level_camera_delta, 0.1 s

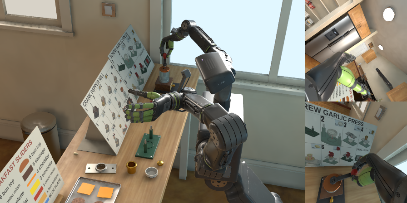R 79 1113 2116, -17 97 -19, -73 0 68, 14, tips 16 32 124, 24 61 126, 6 60 125, -10 43 56, -22 42 51. L -67 754 1125, -98 -17 4, 2 9 100, 96, tips 15 12 123, 21 -106 124, 4 -106 125, -13 -107 122, -28 -104 102. Base. Camera 1291, 0 56 83, 100 -1 0

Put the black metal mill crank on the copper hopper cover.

R500506500500500500486t502517495i498489497m500494498r500500500l501500500 L500500500500500500500 B500500500
